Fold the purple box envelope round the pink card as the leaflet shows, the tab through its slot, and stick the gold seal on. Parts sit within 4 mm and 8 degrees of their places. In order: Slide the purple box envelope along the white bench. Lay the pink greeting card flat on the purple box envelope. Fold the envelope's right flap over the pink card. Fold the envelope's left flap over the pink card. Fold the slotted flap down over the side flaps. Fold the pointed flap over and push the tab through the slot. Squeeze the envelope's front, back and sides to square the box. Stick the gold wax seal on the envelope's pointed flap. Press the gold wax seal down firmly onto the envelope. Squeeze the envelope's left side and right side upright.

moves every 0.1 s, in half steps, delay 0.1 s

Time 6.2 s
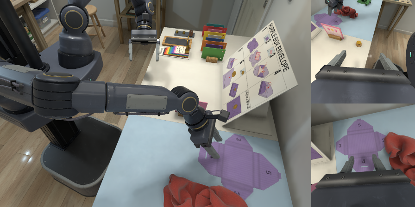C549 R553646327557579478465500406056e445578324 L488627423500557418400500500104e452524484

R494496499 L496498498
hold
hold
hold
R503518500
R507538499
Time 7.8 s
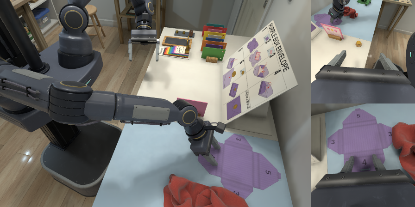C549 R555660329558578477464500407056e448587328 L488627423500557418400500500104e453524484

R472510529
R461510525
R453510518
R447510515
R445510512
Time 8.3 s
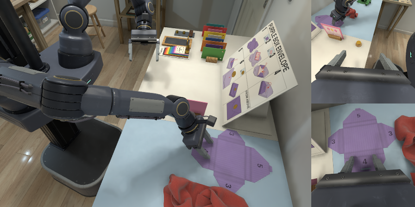C549 R549660334558578478464500407056e447581326 L488627423500557418400500500104e453524484

R445510512
R449510514
R454510517
R460510517
R467510517
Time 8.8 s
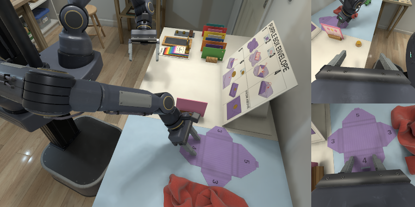C549 R537660338558578478464500407056e443573322 L488627423500557418400500500104e452524484

R478510511
hold
hold
hold
R478510508
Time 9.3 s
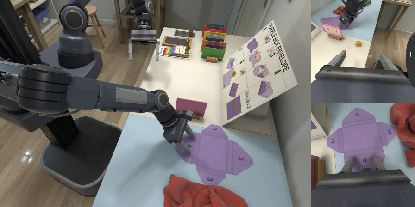C549 R534660340558578478464500407056e442571322 L488627423500557418400500500104e452524484

R465510514
R454510517
R450510518
R447510515
R442510514
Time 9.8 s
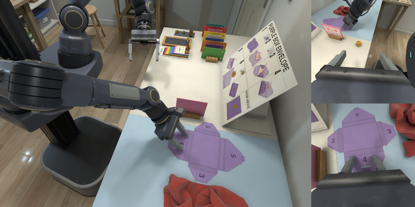C549 R526660343559578478464500407056e440567321 L488627423500557418400500500104e452524484

R441510513
R438510512
R438510512e488498482
R438510512e487494485
R438510512e490492490
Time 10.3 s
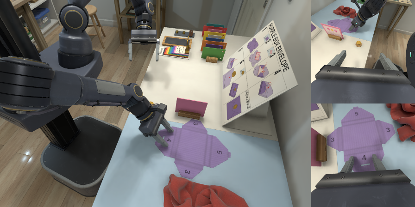C549 R511660347559578478465500406056e436563317 L488627423500557418400500500104e453524484

R438510512
R438510512
R436510511
R435510509
R439510504
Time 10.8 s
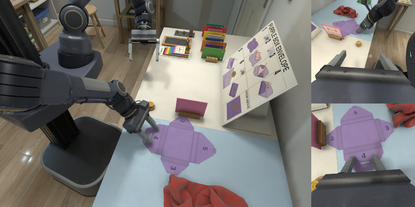C549 R498660349559578478464500407056e433561315 L488627423500557418400500500104e453524484

R445510499
R457510494
R472510494
R483510496
hold
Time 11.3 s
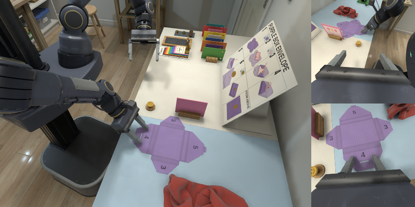C549 R489660350559578478465500406056e431559313 L488627423500557418400500500104e453524484

hold
R490504498
R490496498
R497486497501500502500
R509476495500498500500
R534480490500494500500
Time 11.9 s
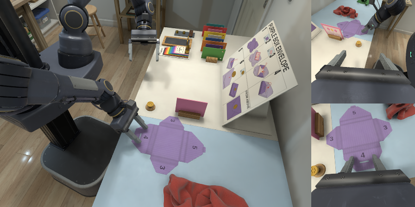C549 R489658349558579478465500406056e429557313 L488627423500557418400500500104e452524484

R559492487500490500500
R576498482500488500500
R577500483500488500500
R567502487500488500500
R546508490500490500500
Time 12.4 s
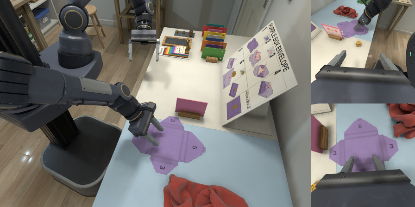C549 R508658345559579484475500403056e431558315 L488627423500557418400500500104e453524484

R522514495
R506518498
R499516498
R495512497
R479510494
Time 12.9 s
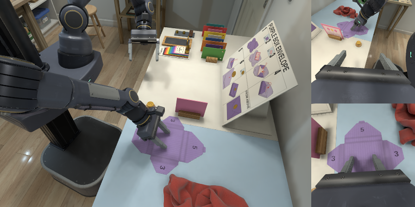C549 R511660345560579486477500403056e433561314 L488627423500557418400500500104e453524484

R463510489
R449510485
R440510484
R438510484
R438510484
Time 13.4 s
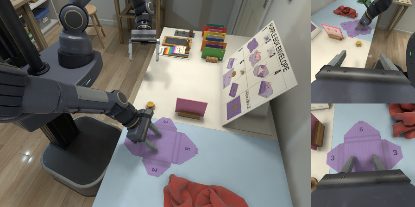C549 R502660342561578486477500403056e429560310 L488627423500557418400500500104e453524484

R438510484
R438512484
R445510486
R451510488
R470508491
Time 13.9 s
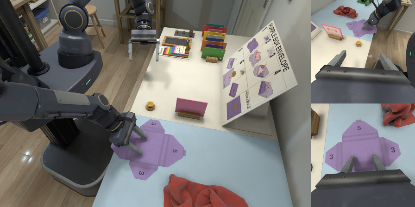C549 R488660338561578486477500403056e421558304 L488627423500557418400500500104e453524484

R483504496
R493498498
R494492499
hold
hold
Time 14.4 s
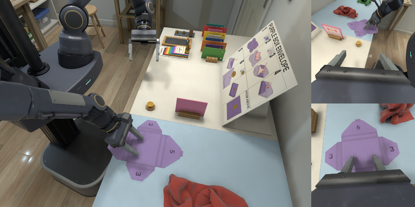C549 R486660338560579486477500403056e419556303 L488627423500557418400500500104e453524484

R497498500
hold
R497496500500500500479
R498482501
R501464504
